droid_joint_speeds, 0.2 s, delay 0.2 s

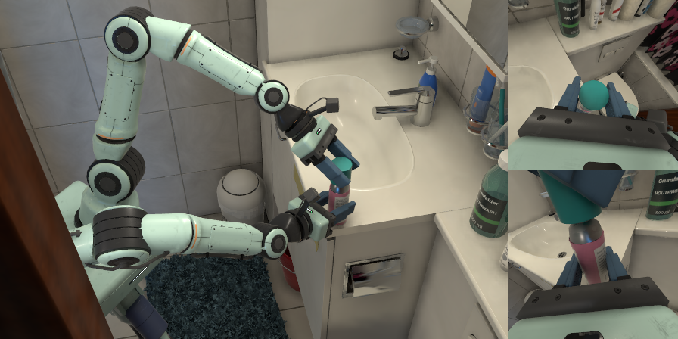R joints -41 64 4 73 117 27 27, 385 413 949, 23 95 -21, 97 -24 0, 43. L joints 24 -9 -2 114 25 14 131, 396 408 1048, 76 11 -64, 14 -99 0, 46. Torso joints 287. Camera 753 -368 1859, -44 58 -69, 82 58 -4

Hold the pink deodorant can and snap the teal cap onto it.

[0.00, 0.00, 0.00, 0.00, 0.00, 0.00, 0.00, 0.64, -0.03, 0.01, -0.03, 0.02, 0.05, -0.03, -0.05, 0.63, 0.000]
